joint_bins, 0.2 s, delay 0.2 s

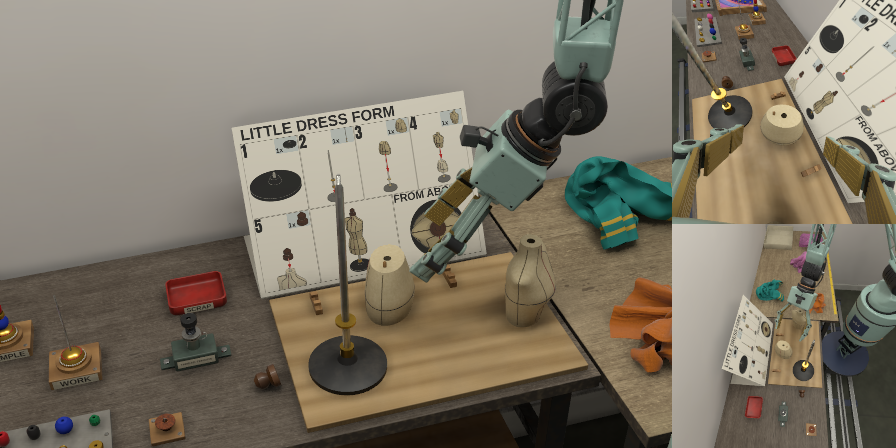R joints 29 33 144 120 33 5, 604 -141 152, 51 25 -82, 44 -90 0, 139. Torso joints 145. Camera -20 800 1009, 53 -61 -59, -77 -63 -4

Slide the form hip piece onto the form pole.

121 144 124 147 136 112 201 128
